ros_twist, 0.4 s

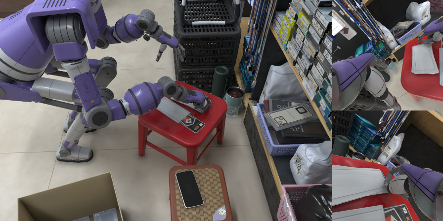R 608 -95 319, 17 3 -98, 96 20 18, 0, tips 33 78 94, 29 110 121, 6 40 64, -10 38 59. L 499 134 430, 0 0 -100, -100 0 0, 96, tips 15 12 123, 21 -106 124, 4 -106 125, -13 -107 122. Camera 441 -1023 1265, 2 70 -71, 100 -4 -1

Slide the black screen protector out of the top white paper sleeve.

right_twist: {linear: {x: -0.013, y: 0.009, z: -0.026}, angular: {x: 0.01, y: 0.01, z: -0.02}}
right_gripper: {position: 0.000}
right_thumb: {thumb_x: 0.000, thumb_y: 0.000, thumb_z: 0.000}
right_index: {index_x: 0.000, index_y: 0.000, index_z: 0.000}
right_middle: {middle_x: 0.000, middle_y: 0.000, middle_z: 0.000}
right_ring: {ring_x: 0.000, ring_y: 0.000, ring_z: 0.000}
left_twist: {linear: {x: 0.000, y: 0.000, z: 0.000}, angular: {x: 0.00, y: 0.00, z: 0.00}}
left_gripper: {position: 0.096}
left_thumb: {thumb_x: 0.000, thumb_y: 0.000, thumb_z: 0.000}
left_index: {index_x: 0.000, index_y: 0.000, index_z: 0.000}
left_middle: {middle_x: 0.000, middle_y: 0.000, middle_z: 0.000}
left_ring: {ring_x: 0.000, ring_y: 0.000, ring_z: 0.000}
